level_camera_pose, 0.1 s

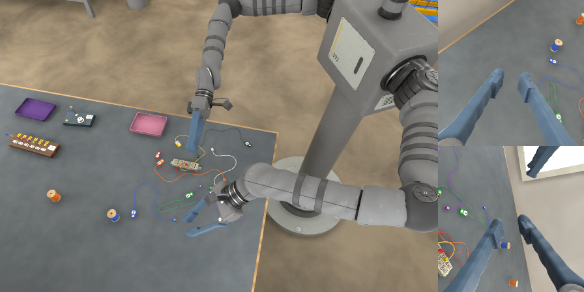R -103 835 542, -21 32 -93, -11 -95 -30, 24. L -93 830 277, -73 64 -24, -31 0 95, 24. Camera 1016, -1 84 55, 100 2 0
R474709385479532407489405470024 L477707319427564476469500595024

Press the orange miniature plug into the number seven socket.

R475716385481539410458414471024
